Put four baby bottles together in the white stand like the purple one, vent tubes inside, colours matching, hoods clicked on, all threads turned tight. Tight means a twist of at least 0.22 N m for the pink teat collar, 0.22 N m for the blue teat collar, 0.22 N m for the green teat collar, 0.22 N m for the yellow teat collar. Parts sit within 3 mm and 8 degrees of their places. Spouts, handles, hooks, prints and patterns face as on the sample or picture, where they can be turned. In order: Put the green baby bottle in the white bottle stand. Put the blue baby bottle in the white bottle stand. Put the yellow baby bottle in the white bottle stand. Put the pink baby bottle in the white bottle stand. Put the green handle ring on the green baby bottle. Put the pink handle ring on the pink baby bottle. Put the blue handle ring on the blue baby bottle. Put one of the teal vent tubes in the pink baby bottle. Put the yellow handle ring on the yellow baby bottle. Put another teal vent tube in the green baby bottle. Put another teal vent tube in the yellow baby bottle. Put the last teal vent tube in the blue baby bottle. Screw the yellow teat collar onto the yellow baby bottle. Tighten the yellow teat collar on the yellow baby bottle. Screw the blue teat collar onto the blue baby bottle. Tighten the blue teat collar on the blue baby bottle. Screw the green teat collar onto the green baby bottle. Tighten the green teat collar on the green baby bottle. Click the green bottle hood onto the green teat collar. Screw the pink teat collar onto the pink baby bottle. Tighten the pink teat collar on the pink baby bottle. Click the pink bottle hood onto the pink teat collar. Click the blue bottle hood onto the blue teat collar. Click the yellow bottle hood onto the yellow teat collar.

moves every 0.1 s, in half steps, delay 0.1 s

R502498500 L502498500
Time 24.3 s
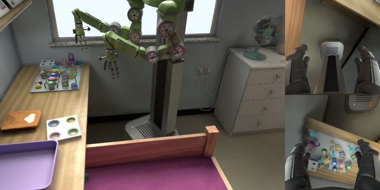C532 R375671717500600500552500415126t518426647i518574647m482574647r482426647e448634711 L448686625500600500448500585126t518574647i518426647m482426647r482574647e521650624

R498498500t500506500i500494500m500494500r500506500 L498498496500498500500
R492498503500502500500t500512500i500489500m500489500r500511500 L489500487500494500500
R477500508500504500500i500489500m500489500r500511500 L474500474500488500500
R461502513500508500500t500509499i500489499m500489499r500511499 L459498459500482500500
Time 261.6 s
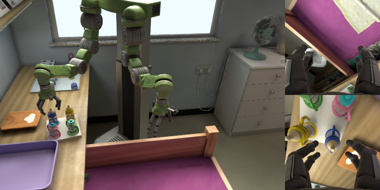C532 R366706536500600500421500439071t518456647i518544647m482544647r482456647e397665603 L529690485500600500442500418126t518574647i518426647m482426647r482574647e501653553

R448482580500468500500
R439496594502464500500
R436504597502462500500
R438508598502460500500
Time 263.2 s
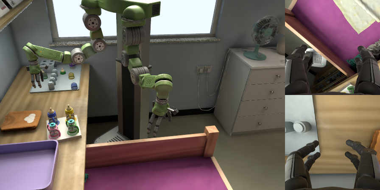C532 R318706616500600499523499403070t518457647i518543647m482543647r482457647e389663638 L529690486500600500442500418126t518574647i518426647m482426647r482574647e501653553

R477508613500462500500
R485508613502462502500
R493508614502460502500
R503506613502460500500
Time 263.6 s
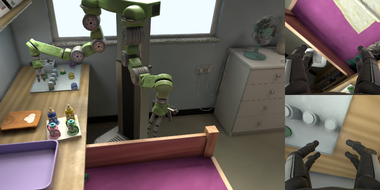C532 R313708640500600499550499413070t518457647i518543647m482543647r482457647e388662645 L529690486500600500442500418126t518574647i518426647m482426647r482574647e501653553

R509506613502460500500
R516508612502460500500
R522508610502460500500
R526506610502460500500
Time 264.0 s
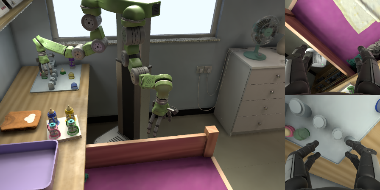C532 R315710664500600499573499432070t518457647i518543647m482543647r482457647e389660651 L529690486500600500442500418126t518574647i518426647m482426647r482574647e501653553

R530506609502460500500
R534506609502462500500
R536508609502462500500
R536510607500460500500
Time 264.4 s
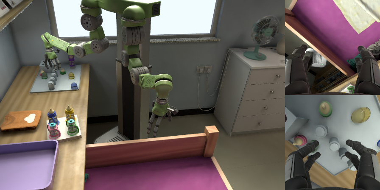C532 R321711687500600499589500455070t518457647i518543647m482543647r482457647e391659657 L529690486500600500442500418126t518574647i518426647m482426647r482574647e501653553

R534512603500462500500
R528520586502468500500
R523528566502476500500
R515528541502484500500
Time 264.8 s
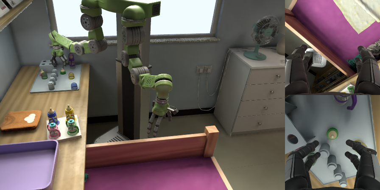C532 R327714705500600499597500477070t518457647i518543647m482543647r482457647e391658664 L529690486500600500442500418126t518574647i518426647m482426647r482574647e501653553

R508524521502492500500
R501512508
hold
hold
